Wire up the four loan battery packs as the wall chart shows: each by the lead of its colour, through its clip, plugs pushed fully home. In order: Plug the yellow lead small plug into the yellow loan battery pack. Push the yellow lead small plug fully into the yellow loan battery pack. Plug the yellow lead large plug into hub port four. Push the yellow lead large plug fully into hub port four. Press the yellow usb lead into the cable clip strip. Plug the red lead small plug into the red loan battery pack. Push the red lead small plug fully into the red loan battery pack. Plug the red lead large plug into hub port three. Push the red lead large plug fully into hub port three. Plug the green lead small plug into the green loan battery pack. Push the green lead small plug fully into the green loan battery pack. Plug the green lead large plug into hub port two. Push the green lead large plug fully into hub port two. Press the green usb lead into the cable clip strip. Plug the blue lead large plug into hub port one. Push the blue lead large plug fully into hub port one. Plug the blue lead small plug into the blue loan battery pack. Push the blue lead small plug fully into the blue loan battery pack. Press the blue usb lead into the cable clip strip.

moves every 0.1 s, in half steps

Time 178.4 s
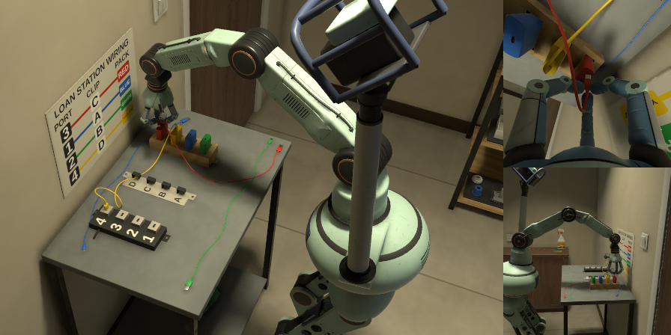C545 R444832632494599513401492514009t500487632i511508633m490506631e512733582

R499496504519390511500
R501496503516398514500
R502498501514402515500
R503498499510420514500
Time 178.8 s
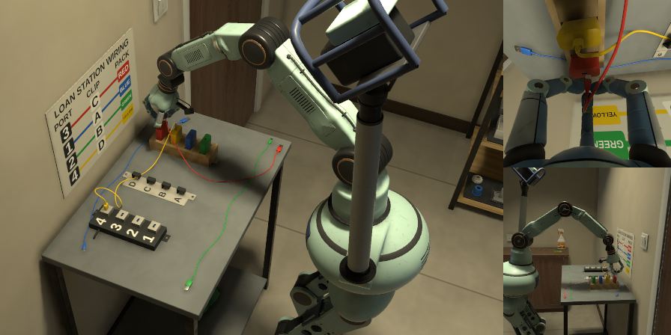C545 R444832632473595513420485442009t500487632i511508633m490506631e518725582

R503498499504440512500
R500498500502464507500
R500500500501484503500
hold
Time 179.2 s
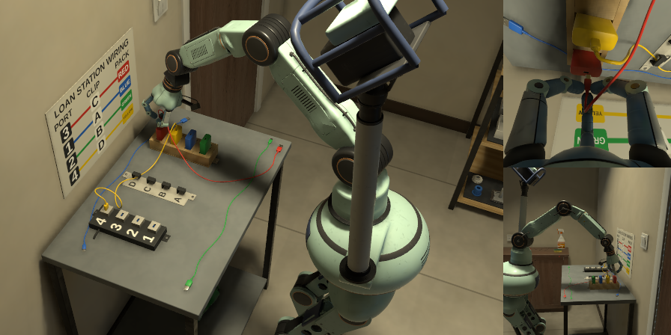C545 R444832632467594508436483425009t500487632i511508633m490506631e520724583

hold
hold
R502506501
R503510503
R503508503
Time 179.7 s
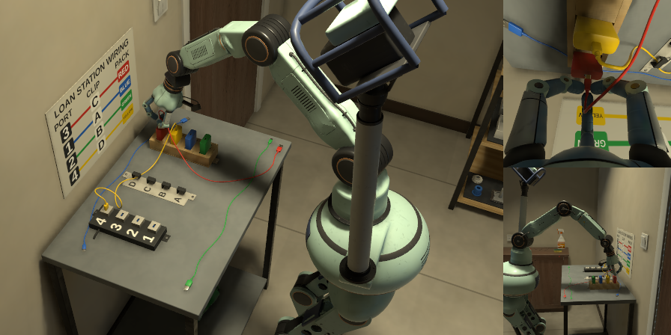C545 R444833632467594508436483425009t500487632i511508633m490506631e520724584

hold
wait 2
Rt500504498i496496497m502498498
Rt500505498i495495496m503498498
Rm503498498
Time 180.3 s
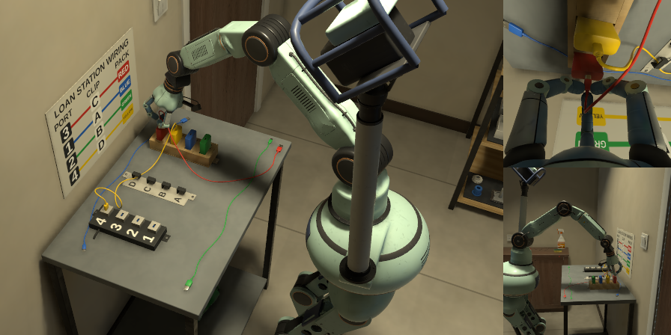C545 R444833632467594508436483425007t500488632i510508632m492505630e520724584

Ri495495496
Rt500504497
Rt500506497i493494495m503498498
Rt500507496i492493494m504497497
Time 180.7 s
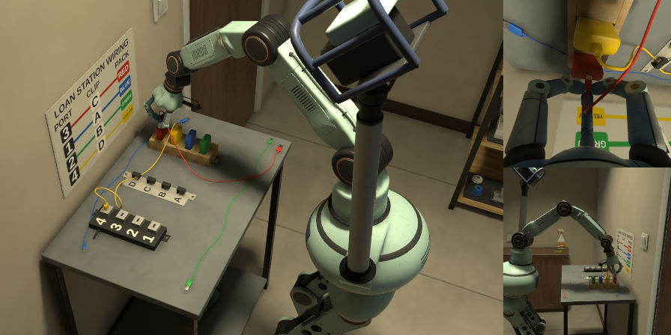C545 R444833632467594508436483425006t500488632i510508632m493504630e520724584

Ri491492494m505497497
Rt500507495i491492493
hold
Rt500508495m504498497
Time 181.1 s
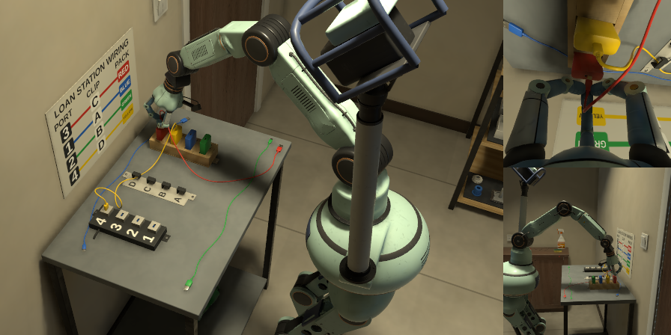C545 R444833632467594508436483425004t500489632i508509632m494503629e520724584

R500500500501500504500
R500498500505500510500i491491493
R500496500508500513500t500508495m505497497
R502498501510500514500i491490492m505497496
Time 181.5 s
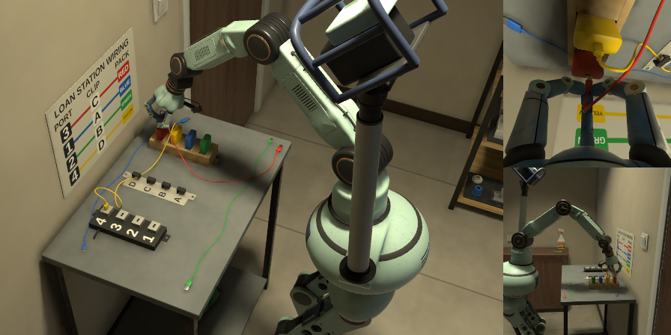C545 R444833632462592510437482425004t500489632i508509632m495503629e522722583

R502500501510500514500t500509495i490490492
R500498500510500514500m505497496
R502498501507502511500m506497496
Rt500509494i490490491
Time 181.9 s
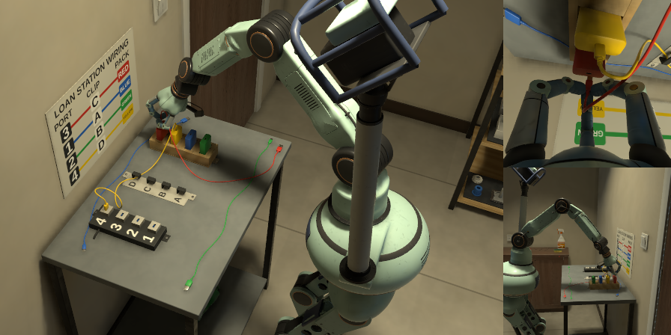C545 R444832632452586517438481424003t500489632i508509632m495503629e523720582

R502500501502500501500t500510494i489489491m506496495
hold
Rm507496495
Rt500510493i489489490
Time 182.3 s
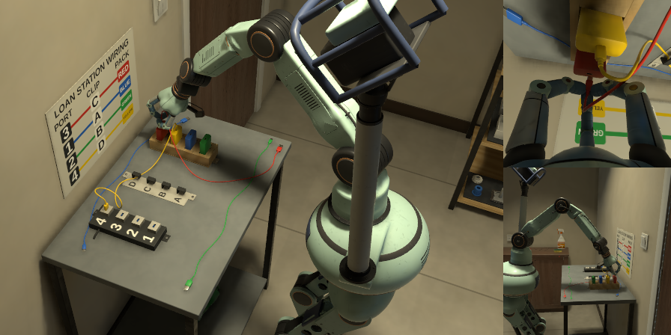C545 R444832633452586517438481423003t500490633i507509632m495503629e523720582

Rt500511493m507496494
Ri488488490m507496494
hold
R500502500501498498500
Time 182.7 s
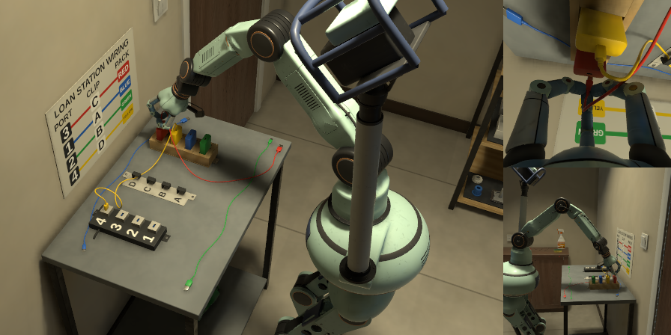C545 R444832633452586517438481423002t500490633i507509632m495503629e523720582

R501502498504496495500
R503502499507492492500
R503502499509492493500
R502502501506494494500
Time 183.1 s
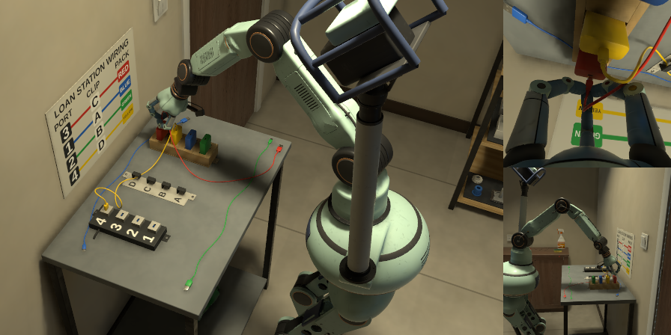C545 R445833632455587519441488420002t500490633i506510632m495503629e523720581

R500502500
hold
hold
hold
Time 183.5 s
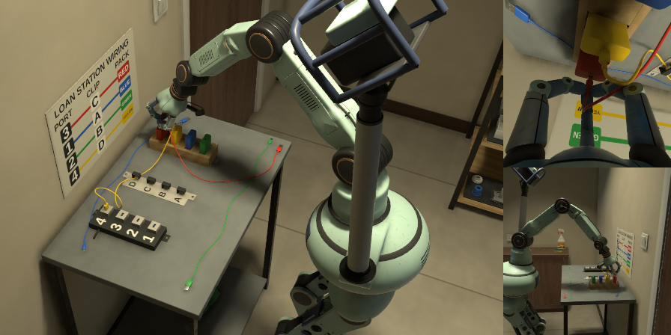C545 R445833632456588520442489419002t500490633i506510632m495503629e522720581

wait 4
R500502500
hold
R500504500
hold
R500504500
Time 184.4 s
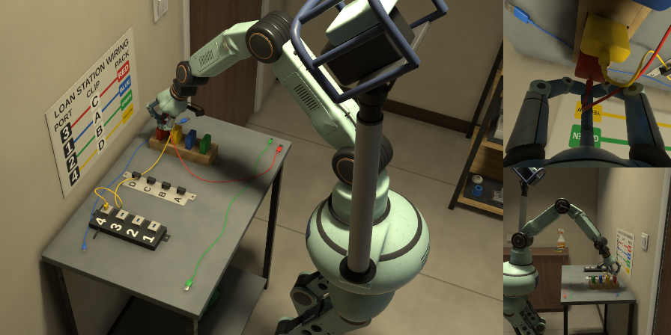C545 R445833633456588520442489419002t500490633i506510632m495503629e522720581

R500506500
R500506500
R500508500
hold
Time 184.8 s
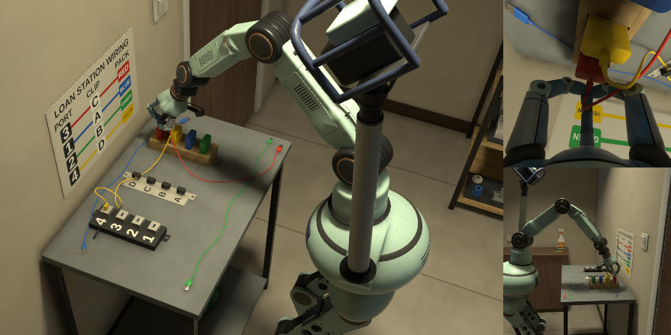C545 R445834633456588520442489419002t500490632i505510631m495502629e522720582

hold
hold
hold
R501502498i492488492m507496495
R500500500t500510494m506497495
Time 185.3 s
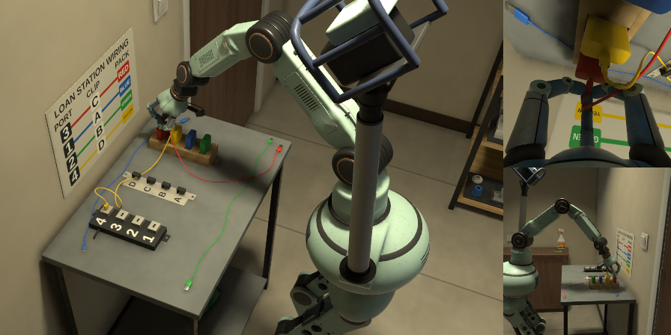C545 R445834633456588520442489419002t500490632i505510631m495502629e522720581

R500498500i493489493m506497496
R500496500t500509494
hold
hold
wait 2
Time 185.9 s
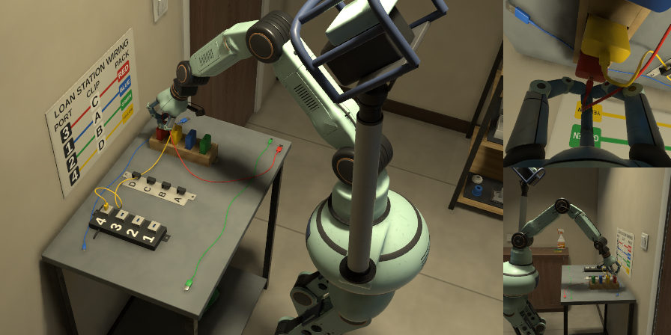C545 R445833633456588520442489419002t500489633i505510631m495502629e522720581

R500498500t500509494i494489493m505497496
hold
hold
hold
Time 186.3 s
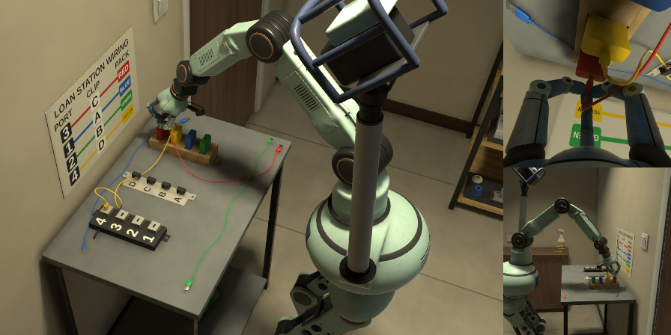C545 R445833633456588520442489419002t500489633i505510631m495502630e523720581

R498500499506496500500
R499498497511492500500
R499498497511490498500
R500500500511490498500
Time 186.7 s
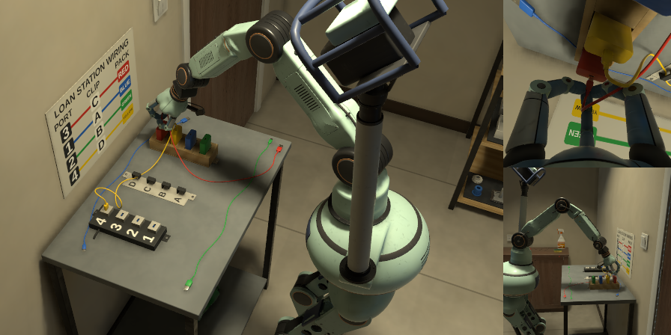C545 R445833632456587523447496415002t500489633i505510631m495502630e522719580

hold
hold
hold
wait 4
R501502498
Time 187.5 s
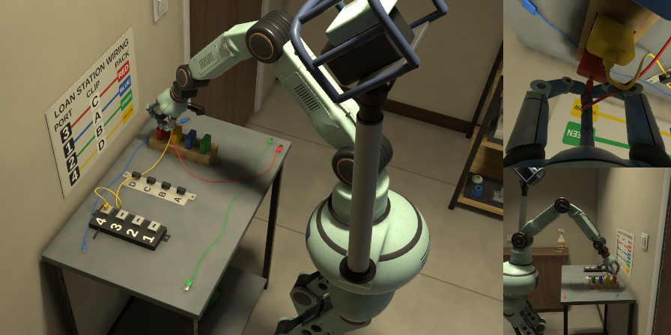C545 R445833632456586524448497414002t500489633i505510631m495502630e522719580

hold
R501502498
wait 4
R500502500
hold
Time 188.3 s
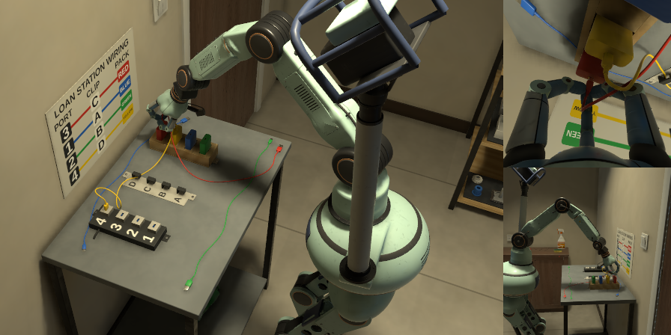C545 R445833632456586524448497414002t500489633i505510631m495502630e522719580

R502504501
hold
R500504500
R497506501
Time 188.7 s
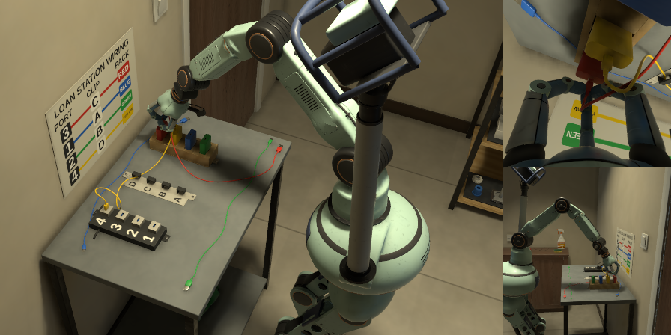C545 R445834632456586524448497414002t500489633i505510631m495502629e522719580

hold
R500508500
hold
hold
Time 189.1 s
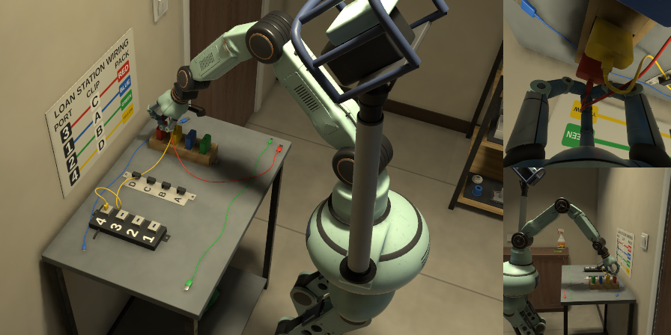C545 R445834632456586524448497414002t500490632i504510631m495502629e522719580

hold
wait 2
R497508501500498500500
R497508501500496500500
R497510501500496500500
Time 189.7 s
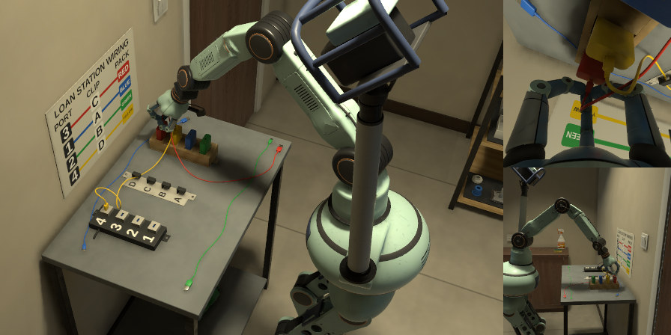C545 R445834632455586524449498414002t500490632i504510630m495502629e522720580

R497510501500496500500
hold
R501510498
hold
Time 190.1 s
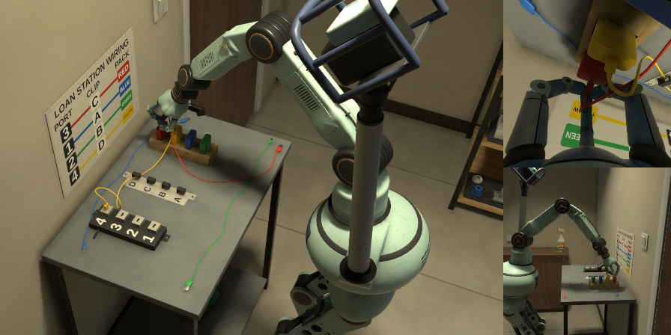C545 R445834633455586523451498413002t500489632i504510630m494502629e522720581

R501508498
R499508497
R499508497498502499500
hold
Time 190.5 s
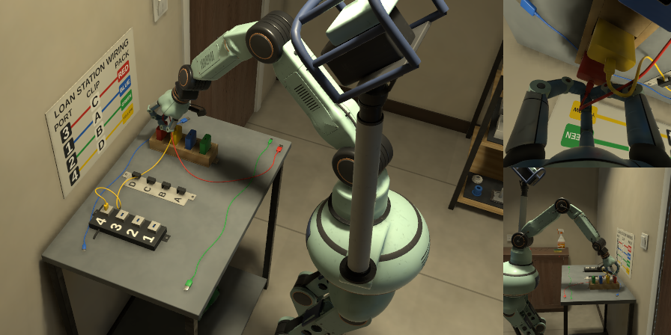C545 R446834633455586523450497413002t500489632i503510630m494502629e522720581

hold
hold
R497510497
hold
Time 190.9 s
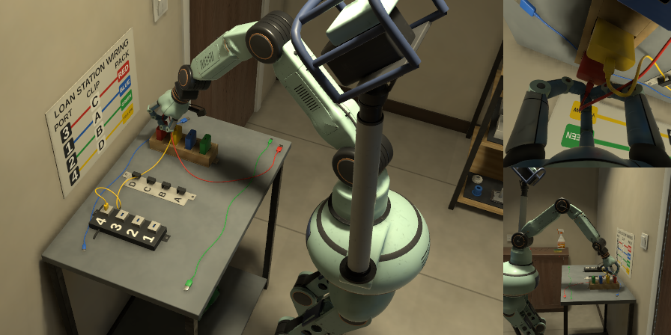C545 R445834633455586523450497413002t500489632i503510630m494502629e522720581

R498510495501500498500
R498510495
R498510495
hold
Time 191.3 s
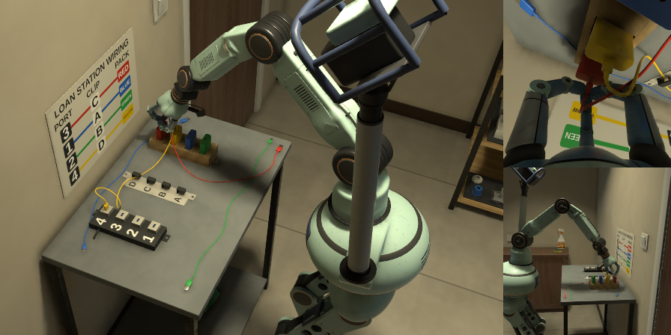C545 R445834632455586524450498414002t500489632i503510630m494502629e522720580

hold
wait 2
R499506497
R499502497i494491495m506498496
R499502497t500506496i497493497m503500498
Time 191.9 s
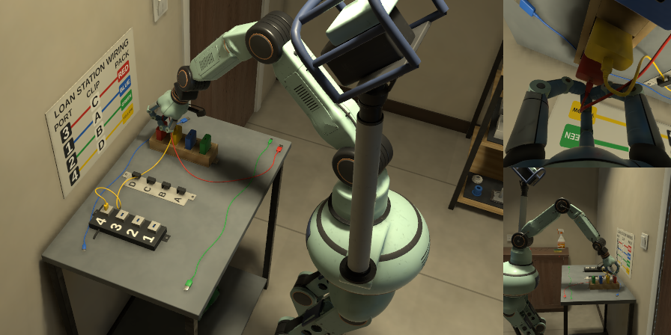C545 R445834632456586523450498413002t500489633i503510630m494502629e522720580

Rt500499499i504497501m496503502
Rt500495500i509499502m492506503
Rt500494500i510500502m491506503
Ri510499502
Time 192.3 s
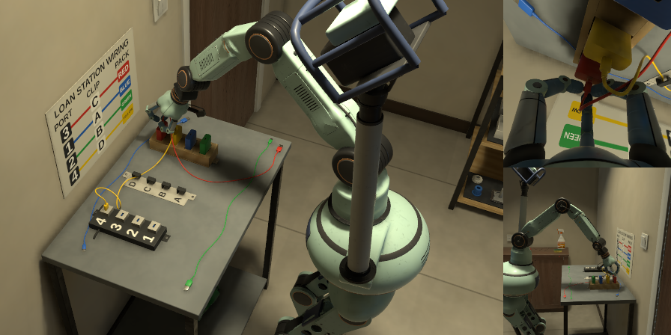C545 R445834632456587523450498413012t500485633i509510631m488507632e522720580

Ri508499502m497502501
Ri504498501
R500498500498500499500t500501500i501499500
R499496497491500488500i499500500
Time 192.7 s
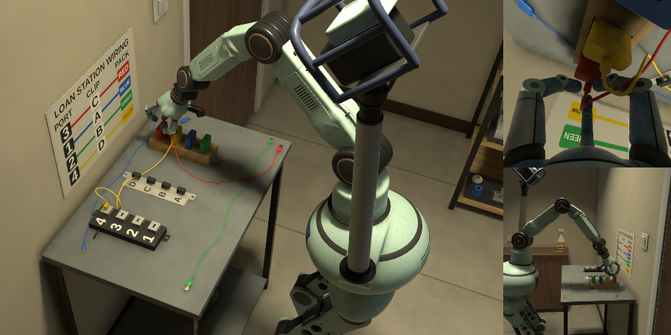C545 R445834632456587523450497413019t500483632i516508633m485508632e522720580

R500494500487500476500
R501494503485500469500i498500500
R501494503484500467500
R502492501484500467500
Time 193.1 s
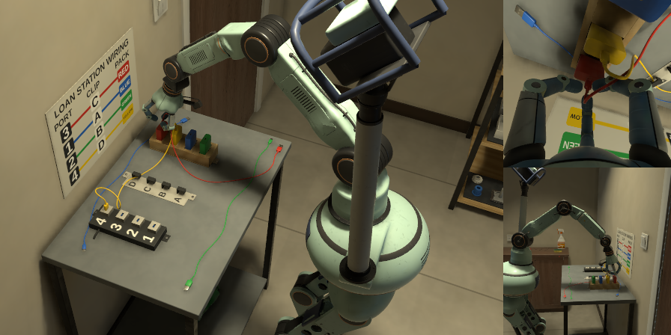C545 R446833631475596513449498414018t500484632i515508633m485508632e519724582

R502494501485500469500
R500494500484500469500
R500494500485500471500
R501498498492500482500
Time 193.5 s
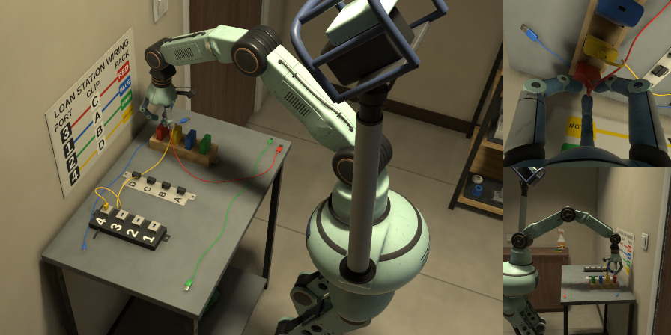C545 R447832631497600502449500414017t500484632i514508633m485508632e513734585

hold
hold
Rt500505500i495497500m504498500
hold
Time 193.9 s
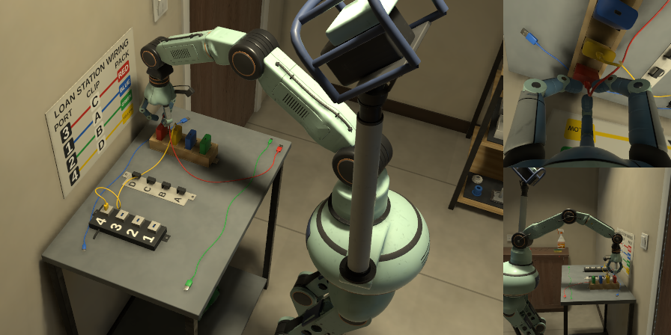C545 R447832631500600501449501414016t500485632i514508633m486508633e512736585

Rm504498500
Rt500501500i499499499
Rt500502499i496498497m503498498
Rt500502500i498499500m502498500
